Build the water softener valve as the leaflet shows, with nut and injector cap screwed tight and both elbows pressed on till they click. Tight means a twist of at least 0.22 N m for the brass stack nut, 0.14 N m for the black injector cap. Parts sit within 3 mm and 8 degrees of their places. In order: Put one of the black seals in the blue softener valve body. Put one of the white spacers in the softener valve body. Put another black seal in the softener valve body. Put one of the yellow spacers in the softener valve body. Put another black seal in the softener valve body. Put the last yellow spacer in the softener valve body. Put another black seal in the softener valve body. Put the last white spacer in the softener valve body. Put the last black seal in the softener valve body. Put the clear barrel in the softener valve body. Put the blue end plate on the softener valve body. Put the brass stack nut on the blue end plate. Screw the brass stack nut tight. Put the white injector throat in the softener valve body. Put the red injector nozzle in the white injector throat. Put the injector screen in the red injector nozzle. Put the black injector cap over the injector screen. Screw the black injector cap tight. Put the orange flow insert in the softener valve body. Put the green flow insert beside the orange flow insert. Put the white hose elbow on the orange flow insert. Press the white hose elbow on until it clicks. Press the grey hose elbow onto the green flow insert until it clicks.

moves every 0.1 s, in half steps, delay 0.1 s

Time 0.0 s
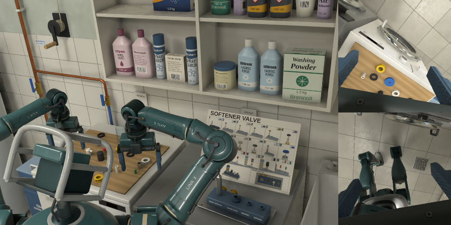C526 R462684525500600500600500493110e523643486 L385689578500600501400500507110e334649525

hold
B500501498
B500503492
B501507484
B502510475
B502514467
B503516460
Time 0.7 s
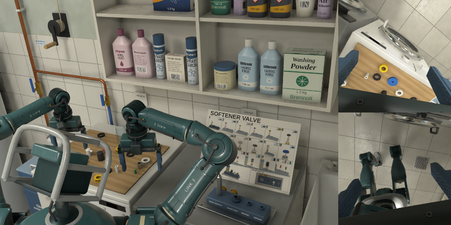C526 R462684524500600500599500489110e522643482 L388689580500600501401500511110e335649529

B503520452
B504522445
B505525439
B505527434
B506529429
